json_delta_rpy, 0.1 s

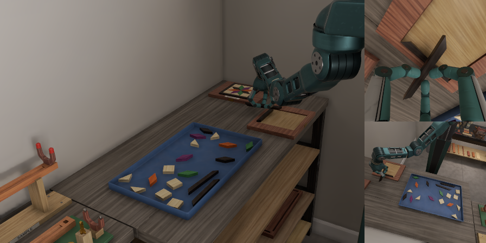R 483 -453 52, 1 0 -100, -24 97 -1, 20, tips 0 -20 136, 15 9 136, -15 9 136. Base. Camera -191 1090 791, 53 -73 -43, -82 -57 -5

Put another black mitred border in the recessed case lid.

{"arm": {"position": {"x": -18.7, "y": -14.6, "z": -1.7}, "rotation": {"roll": 0.4, "pitch": -0.2, "yaw": -2.7}, "grip": 0.11}}
